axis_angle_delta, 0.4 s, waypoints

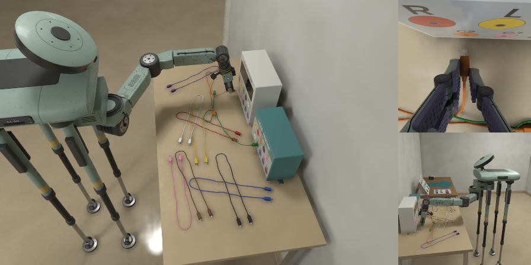R 828 315 61, 24 0 -97, 2 -100 0, 12. Base. Camera 477 -896 1175, 9 63 -77, 99 -14 0

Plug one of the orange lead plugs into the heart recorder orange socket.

position: 1.6 -0.1 0.2; rotation: -0.25 0.08 -0.97 0.1; gripper: 0.0
